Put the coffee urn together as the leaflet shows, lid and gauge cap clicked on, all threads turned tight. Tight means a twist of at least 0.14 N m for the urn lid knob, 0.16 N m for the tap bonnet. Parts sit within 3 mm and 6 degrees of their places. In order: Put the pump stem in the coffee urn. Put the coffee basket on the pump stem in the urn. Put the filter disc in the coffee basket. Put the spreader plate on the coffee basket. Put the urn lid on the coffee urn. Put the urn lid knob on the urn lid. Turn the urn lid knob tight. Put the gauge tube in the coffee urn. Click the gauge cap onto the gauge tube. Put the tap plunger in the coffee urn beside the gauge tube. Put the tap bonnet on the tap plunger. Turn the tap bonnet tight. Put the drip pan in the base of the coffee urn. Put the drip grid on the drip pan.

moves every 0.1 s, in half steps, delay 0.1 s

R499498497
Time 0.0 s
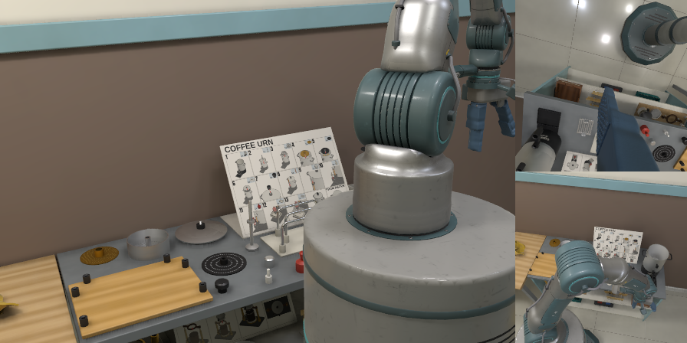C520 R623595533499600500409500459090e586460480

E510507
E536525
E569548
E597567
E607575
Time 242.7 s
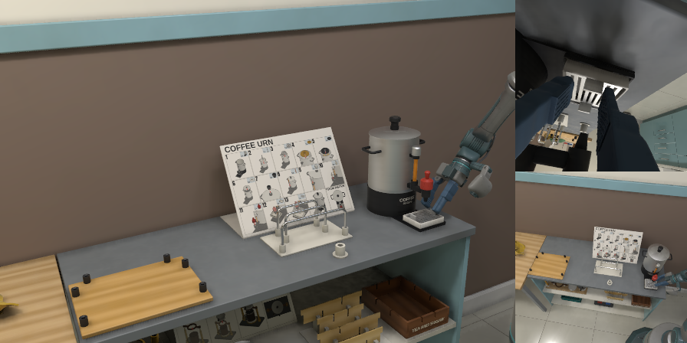C520 R636675628443576468548499412033e696555590

R539432502500518500500
R536426495502528501500
R532424488502534501500
R531424486501536498500
R531424486501536498500
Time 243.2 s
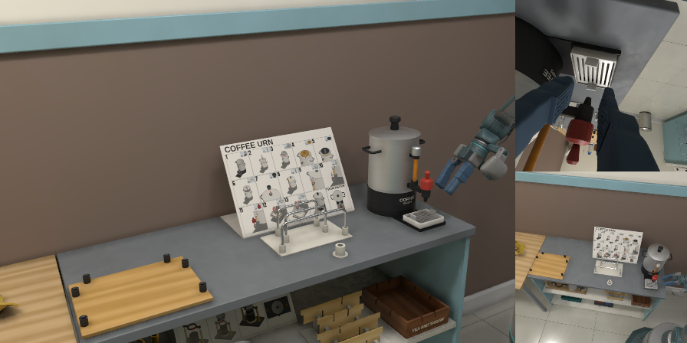C520 R646655627437576483526500403033e707547563

R534426487500534500500
R535428485500534500500
R533430485500534498500
R532434485500534498500
R531442487500530500500
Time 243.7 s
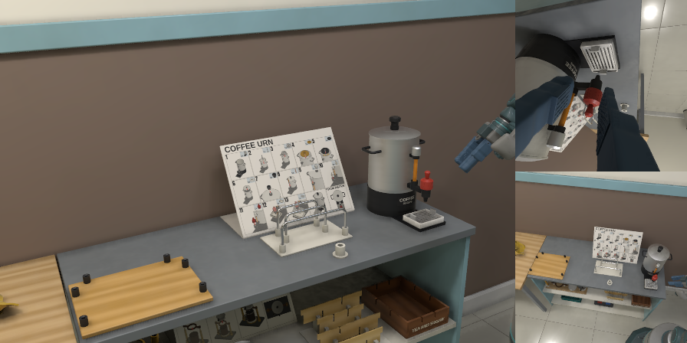C520 R655636624436576505493500400033e714548533

R525452489500524500500
R517466493500516500500
R509480496500508500500
R504492499
hold
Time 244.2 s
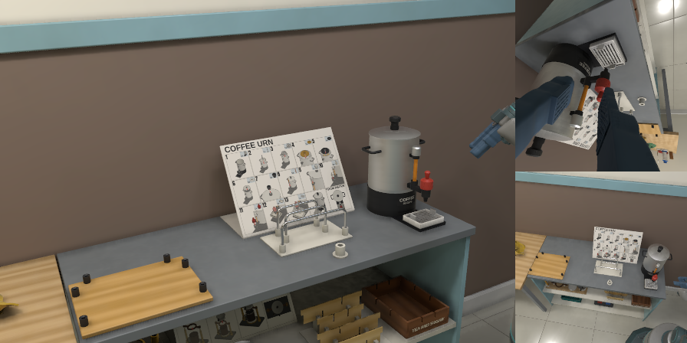C520 R660627622437576515476500403033e715551522

hold
hold
hold
hold
hold
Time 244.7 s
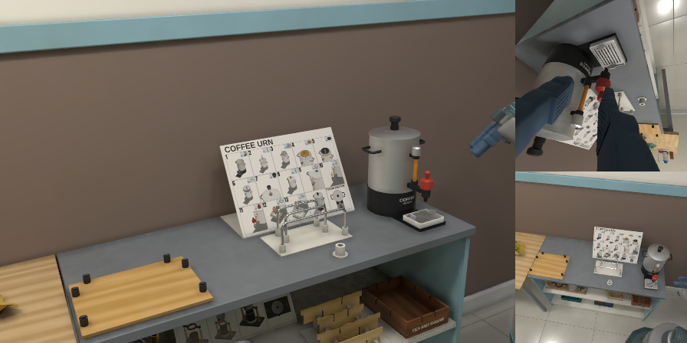C520 R660627622437576515476500403033e715551523

hold
hold
hold
hold
hold
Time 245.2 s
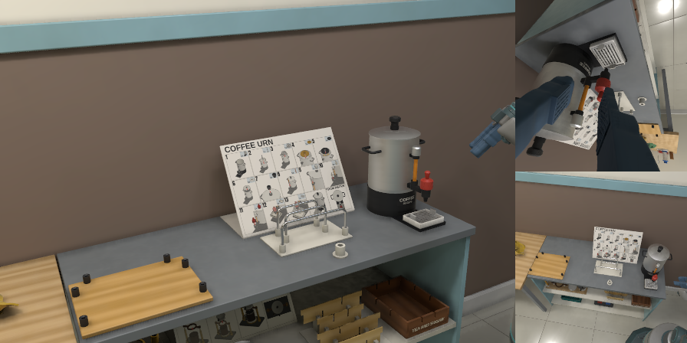C520 R660627622437576515476500403033e715551523

done
